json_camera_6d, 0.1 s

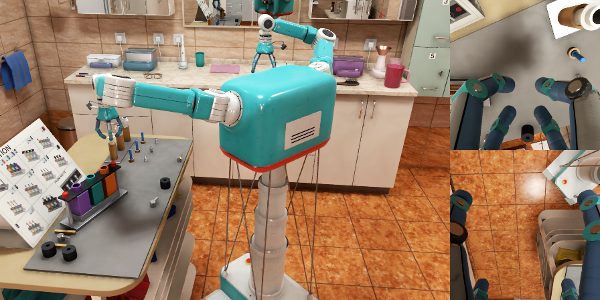R 189 -398 1932, 0 89 46, -78 29 -56, 126, tips 0 -73 123, 72 0 123, 0 72 123, -72 0 123. L -454 -59 1577, 0 89 46, -30 -44 85, 33, tips 0 23 123, 23 0 123, 0 -23 123, -23 0 123. Base. Camera 868, 0 -88 -47
{"right": {"position": [0.189, -0.398, 1.932], "rotation": [0.631, 0.363, -0.686, -0.776, 0.290, -0.560], "gripper": 0.126, "thumb": [0.000, -0.073, 0.123], "index": [0.072, 0.000, 0.123], "middle": [0.000, 0.072, 0.123], "ring": [-0.072, 0.000, 0.123]}, "left": {"position": [-0.454, -0.059, 1.577], "rotation": [-0.953, 0.139, -0.269, -0.303, -0.438, 0.846], "gripper": 0.033, "thumb": [0.000, 0.023, 0.123], "index": [0.023, 0.000, 0.123], "middle": [0.000, -0.023, 0.123], "ring": [-0.023, 0.000, 0.123]}, "base": [0.000, 0.000, 0.000]}

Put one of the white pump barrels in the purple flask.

{"right": {"position": [0.189, -0.398, 1.932], "rotation": [0.631, 0.361, -0.687, -0.776, 0.290, -0.560], "gripper": 0.126, "thumb": [0.000, -0.073, 0.123], "index": [0.072, 0.000, 0.123], "middle": [0.000, 0.072, 0.123], "ring": [-0.072, 0.000, 0.123]}, "left": {"position": [-0.470, -0.081, 1.628], "rotation": [-0.953, 0.137, -0.271, -0.303, -0.441, 0.845], "gripper": 0.033, "thumb": [0.000, 0.024, 0.123], "index": [0.023, 0.000, 0.123], "middle": [0.000, -0.023, 0.123], "ring": [-0.023, 0.000, 0.123]}, "base": [0.000, 0.000, 0.000]}
